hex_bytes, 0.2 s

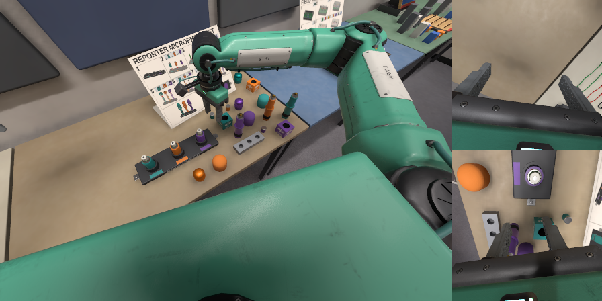R -44 407 392, 1 100 0, -70 0 71, 50. L -554 269 171, 0 100 -1, -58 -1 -82, 110. Base. Camera 567, 0 86 50, 100 0 0

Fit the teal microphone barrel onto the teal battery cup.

5F87197547FE8096DF8AA800800800800800800000800800800
